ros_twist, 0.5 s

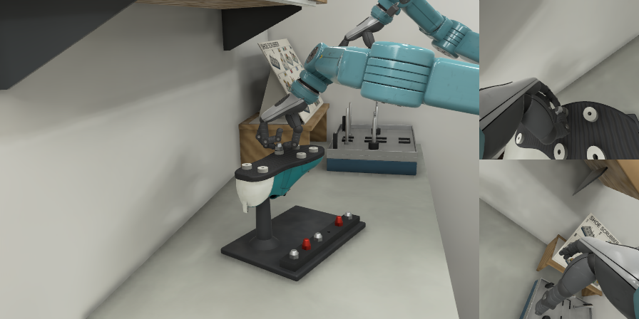R 532 -196 353, 0 0 -100, 100 0 0, 96, tips 15 -12 123, 21 106 124, 4 106 125. L 604 212 196, -1 0 -100, -94 -34 1, 6, tips 18 -32 106, 18 -61 107, 7 -44 69. Base. Camera 197 1125 470, 47 -84 -28, -88 -48 -5

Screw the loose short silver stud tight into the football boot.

right_twist: {linear: {x: 0.000, y: 0.000, z: 0.000}, angular: {x: 0.00, y: 0.00, z: 0.00}}
right_gripper: {position: 0.096}
right_thumb: {thumb_x: 0.000, thumb_y: 0.000, thumb_z: 0.000}
right_index: {index_x: 0.000, index_y: 0.000, index_z: 0.000}
right_middle: {middle_x: 0.000, middle_y: 0.000, middle_z: 0.000}
left_twist: {linear: {x: 0.005, y: -0.004, z: 0.001}, angular: {x: 0.00, y: 0.00, z: -1.85}}
left_gripper: {position: 0.000}
left_thumb: {thumb_x: 0.000, thumb_y: 0.000, thumb_z: 0.000}
left_index: {index_x: 0.000, index_y: 0.000, index_z: 0.000}
left_middle: {middle_x: 0.000, middle_y: 0.000, middle_z: -0.011}
cmd_vel: {linear: {x: 0.000, y: 0.000}, angular: {z: 0.000}}
